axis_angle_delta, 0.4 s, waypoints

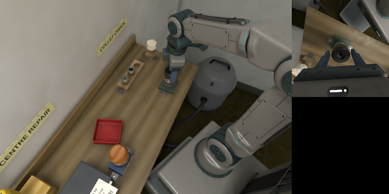R 388 -42 89, 0 1 -100, -78 63 0, 67. Camera 94 375 695, 38 -37 -85, -66 -75 3

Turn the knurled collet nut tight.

position: 0.0 0.0 0.0; rotation: -0.01 0.00 1.00 53.2
